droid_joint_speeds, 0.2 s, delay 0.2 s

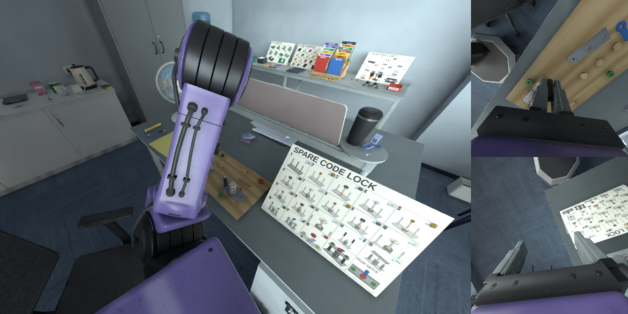R joints 152 27 59 75 12 -136 92, 461 -165 461, 0 0 -100, 0 100 0, 94. L joints 153 5 -57 120 42 -51 -112, 285 542 136, 0 1 -100, 75 66 0, 13. Torso joints 654. Base. Head 56 42. Camera 97 69 627, 42 62 -67, 83 -56 0

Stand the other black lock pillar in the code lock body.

[0.00, 0.00, 0.00, 0.00, 0.00, 0.00, 0.00, 0.00, 0.08, -0.48, 0.51, 0.26, 0.17, 0.03, 0.52, 1.00, 0.000, 0.000, 0.000, 0.00, 0.00, 0.00]
